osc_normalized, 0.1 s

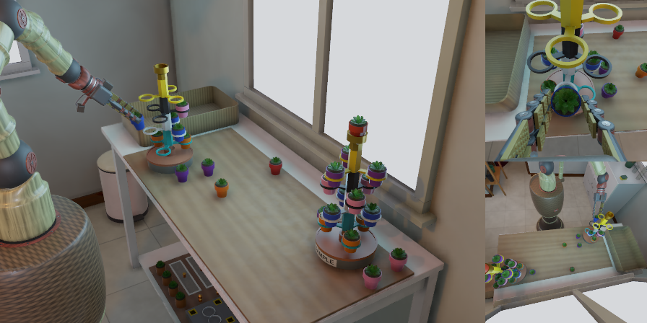R 590 196 228, 61 -30 -73, -42 -91 3, 47. Base. Camera -471 -1129 992, 68 54 -50, 61 -79 -2

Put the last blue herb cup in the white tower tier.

[0.000, 0.000, 0.000, 0.000, 0.000, 0.000, 0.34, 0.000, 0.000, 0.000]
